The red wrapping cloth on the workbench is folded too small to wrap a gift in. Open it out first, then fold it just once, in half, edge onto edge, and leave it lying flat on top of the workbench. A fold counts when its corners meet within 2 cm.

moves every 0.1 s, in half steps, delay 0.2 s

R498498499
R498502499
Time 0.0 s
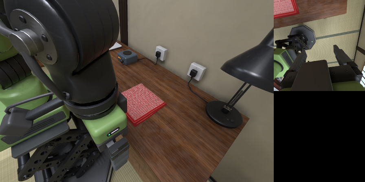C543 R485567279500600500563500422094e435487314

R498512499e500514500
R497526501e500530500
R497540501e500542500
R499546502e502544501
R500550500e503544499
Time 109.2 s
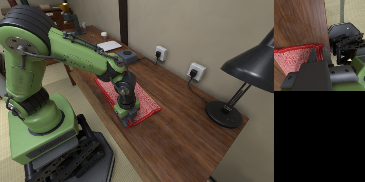C543 R492625328501600501421502439024e442525318

R497512497
R499504497501500498500
R498502499
hold
hold
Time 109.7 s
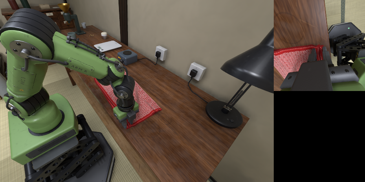C543 R492628329502600502421502439024e444526318

R499502497500500500492
R497502497
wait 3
R495502496
hold
R495502496
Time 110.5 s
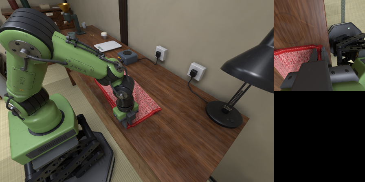C543 R491628328502600502421503439016e443526318

hold
hold
hold
R497492497
R497480497
R500460500
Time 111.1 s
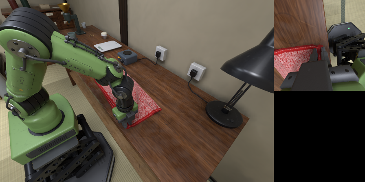C543 R491628328502600502421503439016e443526318

R501444503499500502540
R505428504499500504540
R509418505497500503540
R513414506497500501540
R515416507499500502540
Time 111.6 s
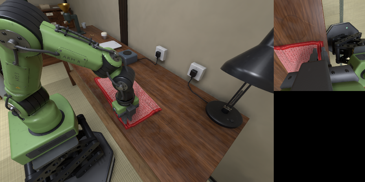C543 R491617328501600501421501439018e438522320

R513432504500500500540
R508454503500500500533
R504476501
hold
hold
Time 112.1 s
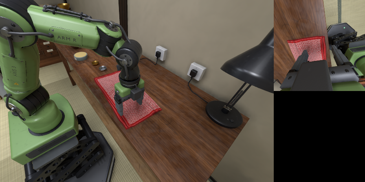C543 R495598330500600500421500439090e434519324

R499498497
hold
hold
R499498497
hold
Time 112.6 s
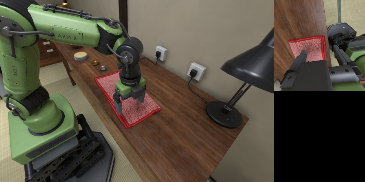C543 R495597330500600500421500439094e434519325

R499498497
hold
hold
hold
hold
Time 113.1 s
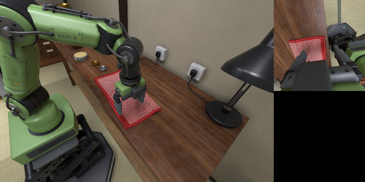C543 R495597330500600500421500439094e434519325

done
